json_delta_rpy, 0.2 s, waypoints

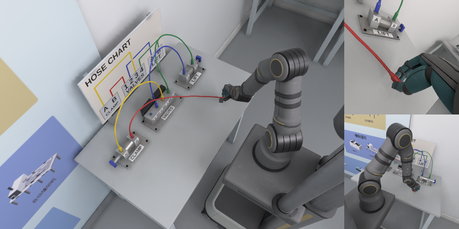R 366 -199 55, 13 7 -99, 60 -80 2, 8, tips 12 28 104, 19 49 105, 6 48 105. Base. Camera 110 510 1152, 33 -38 -86, -82 -56 -7

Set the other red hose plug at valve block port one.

{"arm": {"position": {"x": 23.3, "y": -4.2, "z": 21.5}, "rotation": {"roll": 6.9, "pitch": -9.5, "yaw": -4.6}, "grip": 0.00, "thumb": {"thumb_x": 2.7, "thumb_y": 22.6, "thumb_z": -9.3}, "index": {"index_x": -1.3, "index_y": -8.9, "index_z": -3.3}, "middle": {"middle_x": -1.0, "middle_y": -10.5, "middle_z": -5.5}}, "base": {"forward": 0.1, "left": 0.0, "turn_left": 0.0}}
